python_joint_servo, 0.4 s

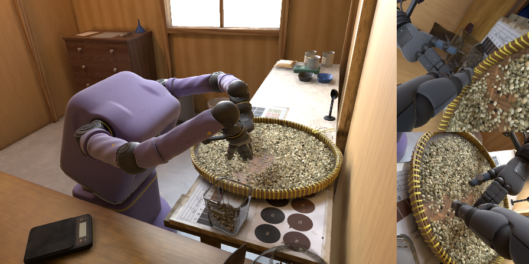R joints 126 29 -68 57 99 -93 -74, 747 -236 134, 37 -19 -91, -12 96 -25, 23, tips 62 75 74, 26 113 100, 7 113 100. L joints 128 5 -84 66 91 -58 -16, 716 -78 107, 32 2 -95, -27 96 -7, 23, tips 63 -75 73, 26 -113 100, 7 -113 100. Torso joints 41. Camera 932 -944 649, -37 80 -48, 92 40 -5
right.servo_j([2.196, 0.515, -1.194, 0.990, 1.723, -1.619, -1.299])
right.gripper.move(0.023)
right.move_thumb(0.062, 0.075, 0.074)
right.move_index(0.026, 0.113, 0.100)
right.move_middle(0.007, 0.113, 0.100)
left.servo_j([2.240, 0.089, -1.458, 1.148, 1.593, -1.011, -0.279])
left.gripper.move(0.023)
left.move_thumb(0.063, -0.075, 0.073)
left.move_index(0.026, -0.113, 0.100)
left.move_middle(0.007, -0.113, 0.100)
torso.move(0.041)

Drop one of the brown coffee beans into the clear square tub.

right.servo_j([2.227, 0.562, -1.230, 1.016, 1.740, -1.621, -1.324])
right.gripper.move(0.026)
right.move_index(0.026, 0.119, 0.096)
left.servo_j([2.249, 0.044, -1.458, 1.138, 1.556, -0.979, -0.224])
left.gripper.move(0.026)
left.move_index(0.026, -0.120, 0.095)
left.move_middle(0.007, -0.114, 0.100)
